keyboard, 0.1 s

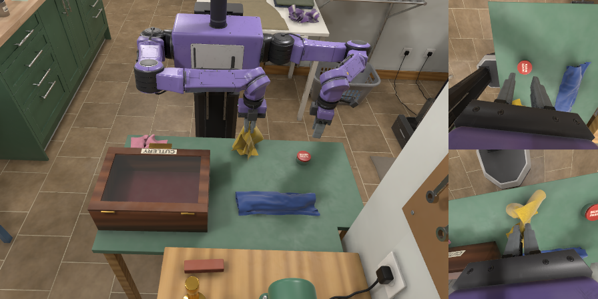R 122 796 844, 0 100 0, 100 0 1, 11. L 363 770 816, 0 100 0, -18 0 -98, 34. Base. Camera 931, 3 73 68, 100 -4 0

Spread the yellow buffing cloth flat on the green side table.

R> a1 r3 s7 x5
